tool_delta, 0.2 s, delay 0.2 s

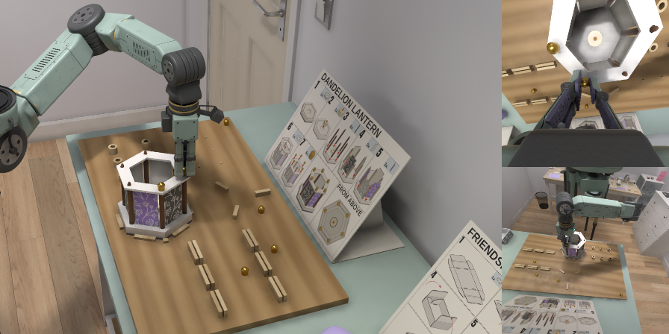R -104 876 1225, 0 100 0, -19 0 98, 14. Base. Camera 1054, 3 58 81, 100 -5 0

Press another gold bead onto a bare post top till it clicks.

R500501517500500500491
